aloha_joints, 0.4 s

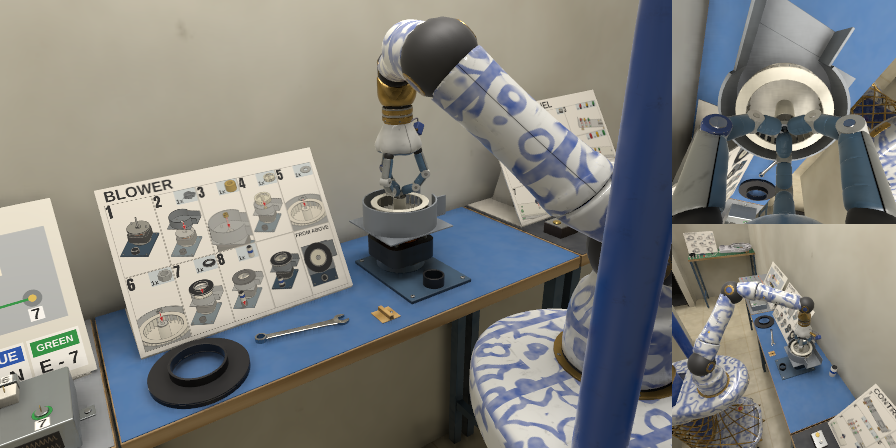R joints -55 45 -71 88 43 78 154, 541 94 989, 0 0 -100, -99 -11 0, 9, tips 0 -12 132, 10 7 133, -11 7 132. Torso joints 494. Base. Camera -359 518 1351, 88 -28 -39, -33 -94 -7
[-0.957, 0.786, -1.234, 1.541, 0.749, 1.356, 2.679, 0.06, 0.000, -0.012, 0.132, 0.010, 0.007, 0.133, -0.011, 0.007, 0.132, 0.494, 0.000, 0.000, 0.000]

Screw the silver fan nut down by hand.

[-0.956, 0.787, -1.233, 1.541, 0.750, 1.355, 2.679, 0.12, 0.000, -0.016, 0.132, 0.015, 0.009, 0.133, -0.014, 0.009, 0.132, 0.494, 0.000, 0.000, 0.000]
